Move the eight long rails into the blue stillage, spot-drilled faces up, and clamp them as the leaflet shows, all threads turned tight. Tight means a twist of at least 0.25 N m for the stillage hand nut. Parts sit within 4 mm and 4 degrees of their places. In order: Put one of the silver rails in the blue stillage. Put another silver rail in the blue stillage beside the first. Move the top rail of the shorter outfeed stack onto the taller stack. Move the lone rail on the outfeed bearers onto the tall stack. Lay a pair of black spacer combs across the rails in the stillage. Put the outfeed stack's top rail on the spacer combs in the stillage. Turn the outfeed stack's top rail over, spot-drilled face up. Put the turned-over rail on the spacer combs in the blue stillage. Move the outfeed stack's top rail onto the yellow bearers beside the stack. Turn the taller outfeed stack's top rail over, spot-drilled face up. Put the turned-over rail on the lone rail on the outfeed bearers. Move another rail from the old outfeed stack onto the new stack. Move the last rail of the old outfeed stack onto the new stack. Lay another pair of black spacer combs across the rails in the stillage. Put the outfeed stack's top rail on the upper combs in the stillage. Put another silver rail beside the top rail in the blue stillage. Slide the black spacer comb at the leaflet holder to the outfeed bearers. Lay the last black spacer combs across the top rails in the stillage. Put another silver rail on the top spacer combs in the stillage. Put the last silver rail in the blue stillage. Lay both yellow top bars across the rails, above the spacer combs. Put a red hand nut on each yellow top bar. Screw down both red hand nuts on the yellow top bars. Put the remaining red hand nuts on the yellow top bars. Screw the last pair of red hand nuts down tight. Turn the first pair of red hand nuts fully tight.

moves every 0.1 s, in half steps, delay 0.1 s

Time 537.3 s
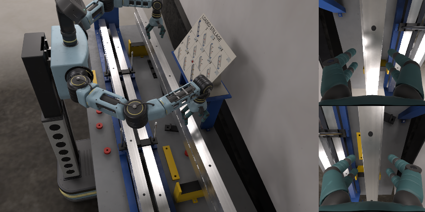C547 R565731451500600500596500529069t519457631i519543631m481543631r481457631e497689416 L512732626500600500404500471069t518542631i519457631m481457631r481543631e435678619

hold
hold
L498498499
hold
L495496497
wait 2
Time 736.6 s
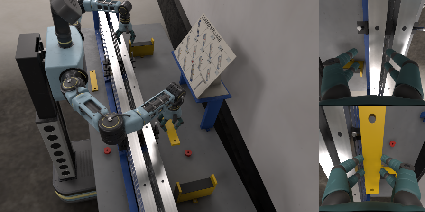C547 R531737441499600500596501529033t519476630i519526631m481525631r481476631e467685391 L459737610500600500404500471062t519539631i519461631m481461631r481539631e379691623

B442500500
B447500501
B457500501
B470500500
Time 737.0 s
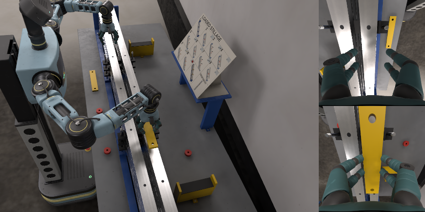C547 R507736434500600500596500529033t519476630i519526631m481525631r481476631e447685386 L435736603501600500404500471062t519539631i519461631m481461631r481539631e359691617

B486500500
hold
hold
hold
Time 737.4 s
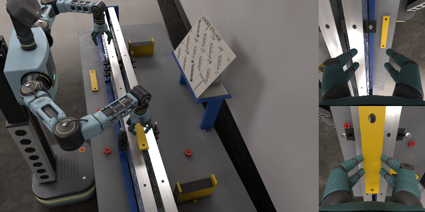C547 R502736433500600500596500529033t519476630i519526631m481525631r481476631e444685385 L430736602500600500404500471062t519539631i519461631m481461631r481539631e356691616

hold
hold
hold
hold
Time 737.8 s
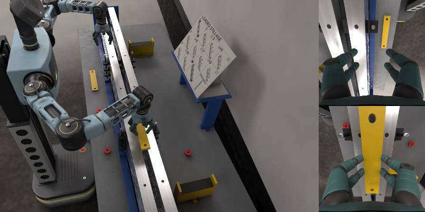C547 R502736433500600500596500529033t519476630i519526631m481525631r481476631e443685384 L430736602500600500404500471062t519539631i519461631m481461631r481539631e355691616

hold
hold
hold
hold
